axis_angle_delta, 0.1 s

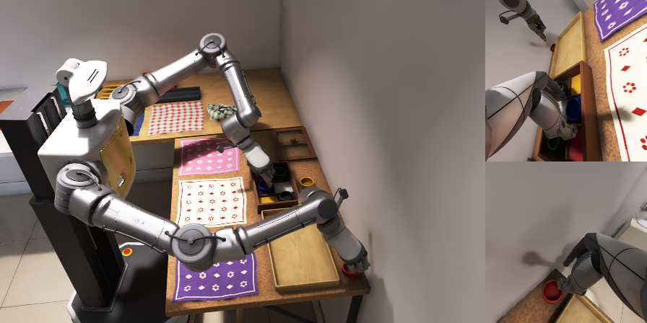R 877 -275 871, 29 18 -94, 53 -85 0, 17, tips 15 27 134, 17 73 135, 7 47 81, -11 43 71. L 599 109 835, 22 19 -96, -65 76 0, 39, tips 12 -12 134, 16 -87 135, 7 -47 80, -11 -43 71. Base. Camera 641 -988 1805, -8 78 -63, 100 8 -4

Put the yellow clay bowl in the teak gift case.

right position: 0.0 0.0 0.0; rotation: -0.98 -0.19 0.07 0.1; gripper: 1.7; thumb: 0.0 0.0 0.0; index: 0.0 0.0 0.0; middle: 0.0 0.0 0.0; ring: 0.0 -0.1 0.1
left position: 0.0 0.0 0.2; gripper: 3.8; thumb: 0.0 -0.2 0.0; index: 0.0 -0.2 0.0; middle: 0.0 0.0 0.0; ring: 0.0 0.0 0.1
